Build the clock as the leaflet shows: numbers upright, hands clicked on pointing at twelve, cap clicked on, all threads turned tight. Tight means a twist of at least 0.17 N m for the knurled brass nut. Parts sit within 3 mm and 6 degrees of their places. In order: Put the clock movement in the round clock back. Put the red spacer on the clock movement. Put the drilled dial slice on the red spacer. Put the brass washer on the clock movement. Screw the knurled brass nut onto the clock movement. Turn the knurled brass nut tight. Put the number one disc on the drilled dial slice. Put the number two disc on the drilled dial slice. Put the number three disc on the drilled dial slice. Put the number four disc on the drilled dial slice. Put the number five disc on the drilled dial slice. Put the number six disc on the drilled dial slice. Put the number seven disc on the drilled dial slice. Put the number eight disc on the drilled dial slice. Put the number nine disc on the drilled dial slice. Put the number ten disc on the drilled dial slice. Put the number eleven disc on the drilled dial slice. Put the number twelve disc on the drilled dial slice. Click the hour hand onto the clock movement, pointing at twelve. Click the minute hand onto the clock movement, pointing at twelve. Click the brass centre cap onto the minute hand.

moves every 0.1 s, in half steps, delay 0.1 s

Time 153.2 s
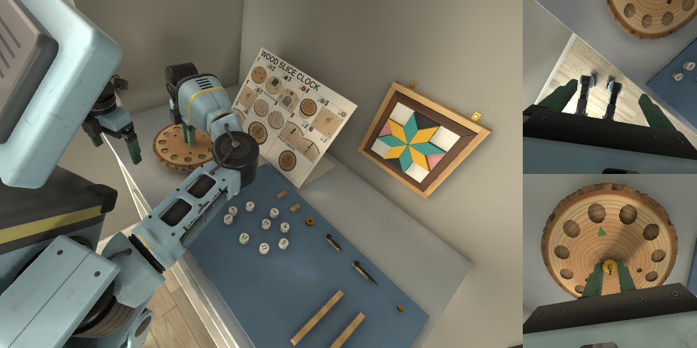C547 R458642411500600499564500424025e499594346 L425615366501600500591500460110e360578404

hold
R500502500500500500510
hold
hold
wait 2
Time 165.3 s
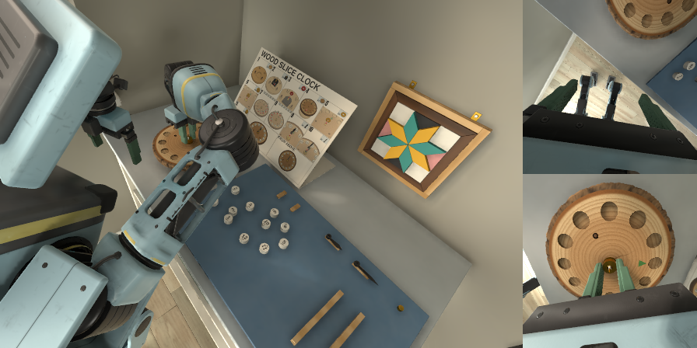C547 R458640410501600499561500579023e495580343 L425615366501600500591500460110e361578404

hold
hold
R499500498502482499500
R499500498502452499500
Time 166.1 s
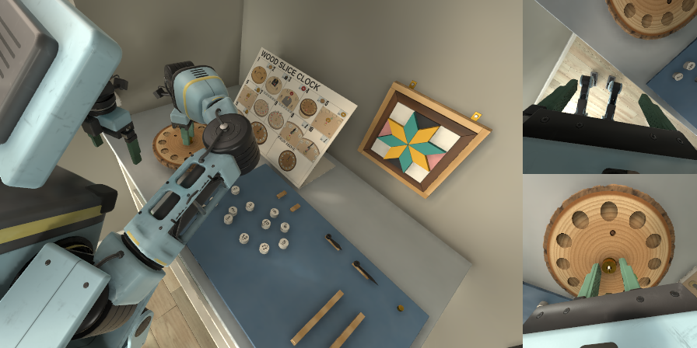C547 R458640411500600500502500600033e497582344 L425615366501600500591500460110e361578404

R500500500500386500500
R500502500500384500500
R500500500500386500500e501506502
R499500498500384500500
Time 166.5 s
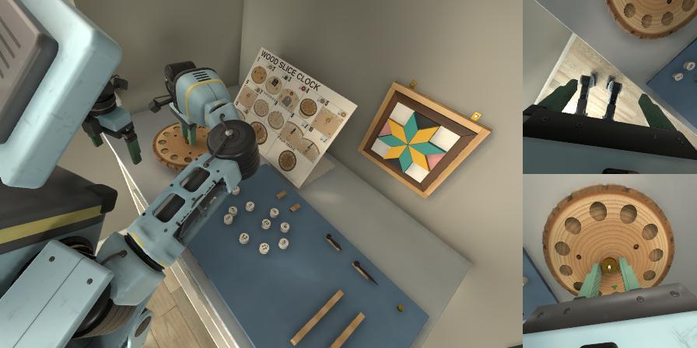C547 R458640411500600500425500566033e498586344 L425615366501600500591500460110e361578404

R500498500502386499500
R500500500500384500500
R500500500500384500500
R500502500500386500500
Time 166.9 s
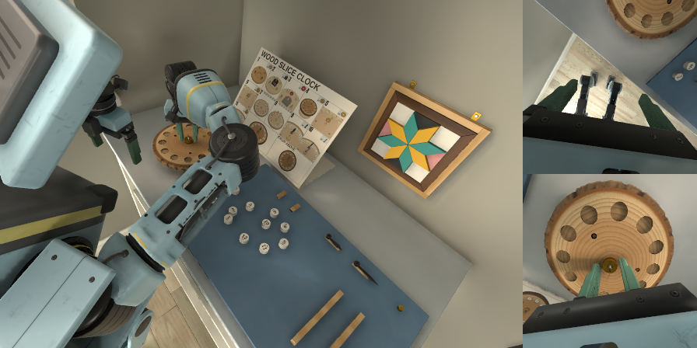C547 R458640410500600500401500486033e498588345 L425615366501600500591500460110e361578404

R500500500500386500500e502506499
R500500500500384500500
R500500500500386500500
R500502500500384500500
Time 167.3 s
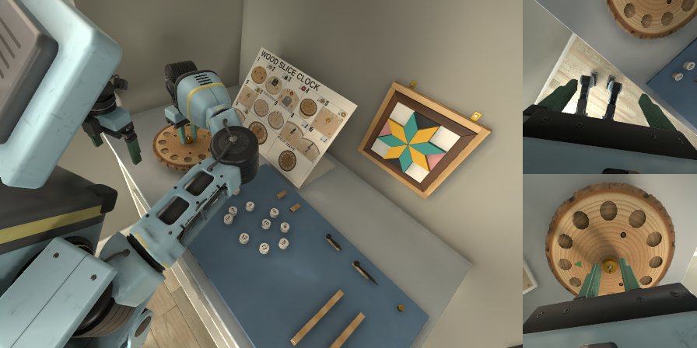C547 R458640410500600500447500415033e499590345 L425615366501600500591500460110e361578404

R500500500500384500500
R500500500500386500500
R500500500500386500500e500502500
R500500500500384500500
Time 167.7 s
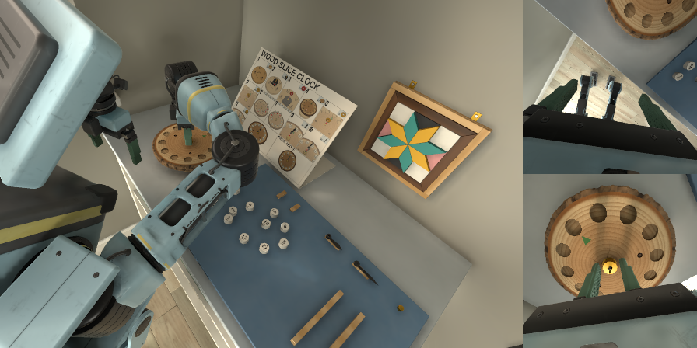C547 R458640410500600500529500404033e499593346 L425615366501600500591500460110e361578404

R500498500500384500500
R500500500500386500500
R500500500500386500500
R500500500500386500500
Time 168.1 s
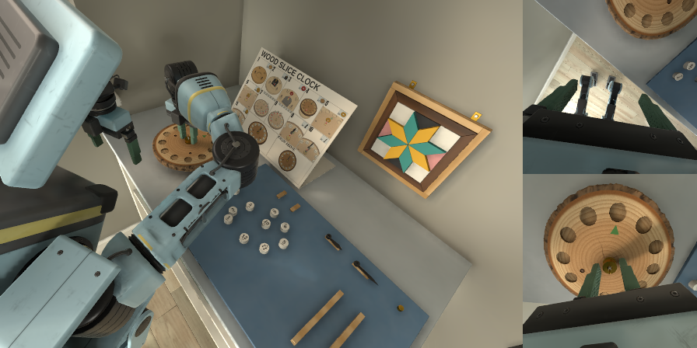C547 R458640410500600500592500461033e499594346 L425615366501600500591500460110e361578404

R500500500500392500500e500500500
R500502500500408500500
R500500500500438500500
R500500500500472500500
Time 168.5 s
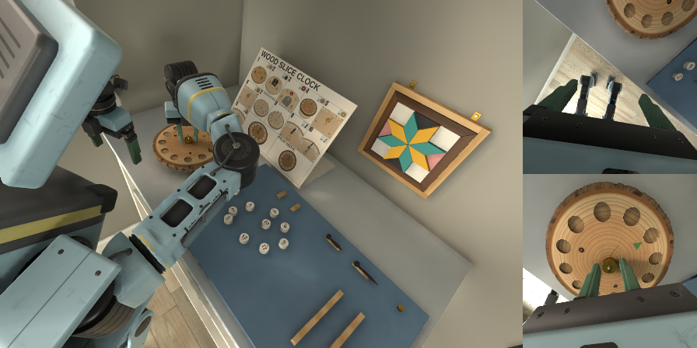C547 R458640410500600500595500533033e499595346 L425615366501600500591500460110e361578404

R500500500500494500466
R500500500
hold
hold
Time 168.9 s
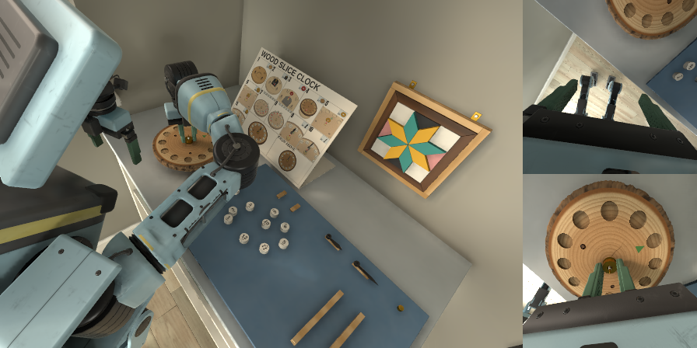C547 R458640410500600500592500539024e499596346 L425615366501600500591500460110e361578404

R500500500500516500500
R500500500500546500500
R500500500500578500500
R500500500500600500500
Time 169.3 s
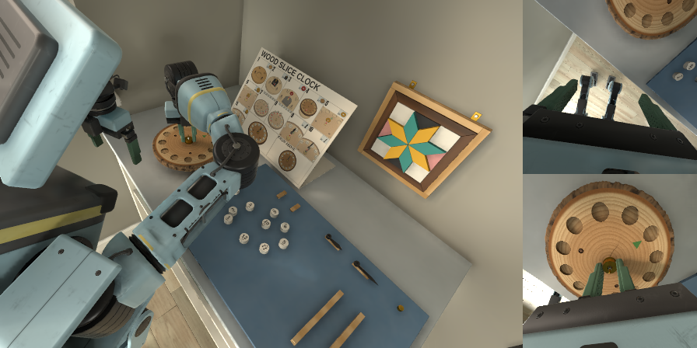C547 R458640410500600500599500516023e499595346 L425615366501600500591500460110e361578404

R500500500500610500500
R500500500500614500500e499486498
R501500502500616500500
R501500502500616500500
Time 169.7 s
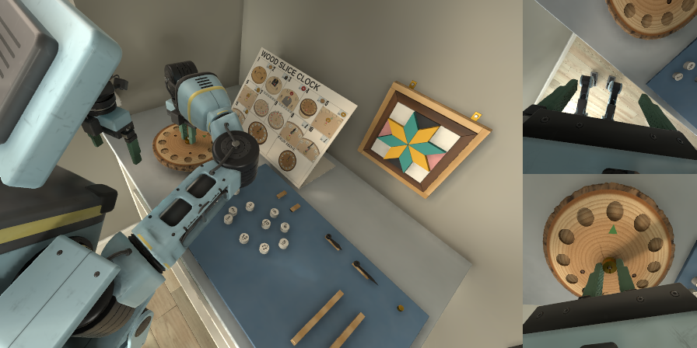C547 R458640410500600499579500438023e499594346 L425615366501600500591500460110e361578404

R500500500500616500500
R500500500500616500500
R501500502500614500500
R501500502500616500500
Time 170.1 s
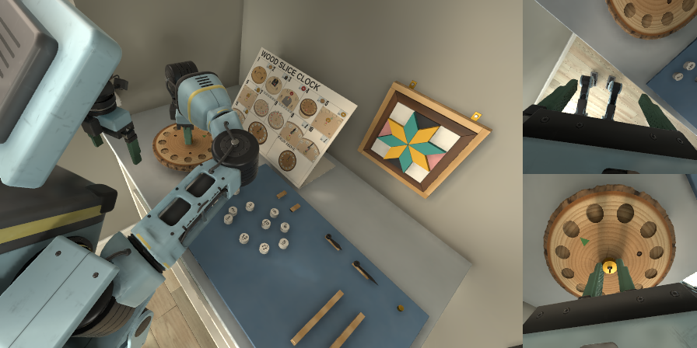C547 R458640410499600499493499400023e499592346 L425615366501600500591500460110e360578404

R500500500502616499500
R500500500502614499500e501486497
R501500502500614500500
R501500502500616500500
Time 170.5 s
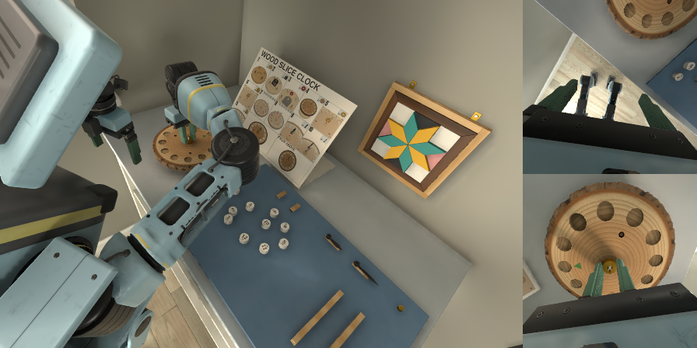C547 R457640410499600500427499432023e499591345 L425616366501600500592500460110e360578404

R501500502500616500500
R500500500500614500500e496484500
R500500500499616498500
R500500500499616498500
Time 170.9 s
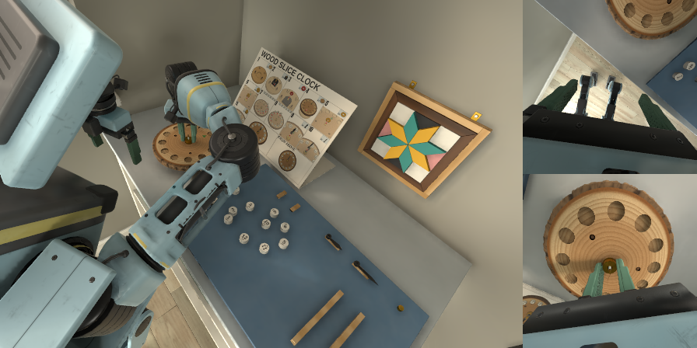C547 R458640410499600500401499512023e498588345 L425615366501600500591500460110e361578404

R501498502500616500500
R501500502500614500500
R500500500500614500500
R500500500500614500500e496480495
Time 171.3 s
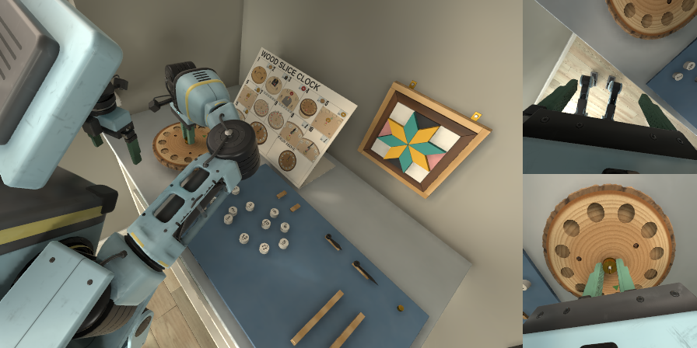C547 R458640410500600500445500583023e498586344 L425615366501600500591500460110e361578404

R500498500500616500500
R500498500500616500500
R499498503500608500500
R499498503500590500500
